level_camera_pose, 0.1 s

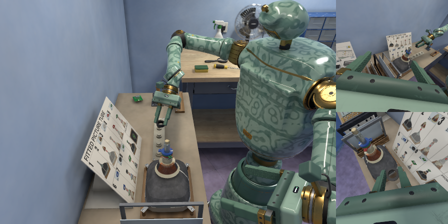R -33 597 822, -28 71 -65, -93 -2 37, 32. L 148 410 335, -77 31 56, 61 7 79, 110. Base. Camera 1620, 0 56 83, 100 1 0
R492649456472571435407498537032 L537602334423531556561507579110 B500500500

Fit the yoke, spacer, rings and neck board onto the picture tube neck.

R493640445472570434407498537022
